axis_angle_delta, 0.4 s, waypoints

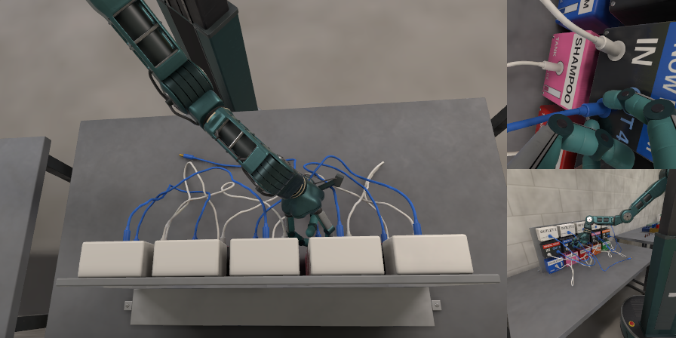R 115 645 928, 24 67 -70, 74 33 58, 34, tips 0 29 106, 20 11 153, -21 12 152. Base. Camera 243 693 1799, -16 -30 -94, -69 72 -11

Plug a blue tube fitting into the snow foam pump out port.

position: -1.7 -1.4 -0.6; gripper: 3.4; thumb: 0.0 0.0 0.1; index: -0.1 0.0 0.0; middle: -0.1 0.0 0.0
base: 0.0 0.0 0.0
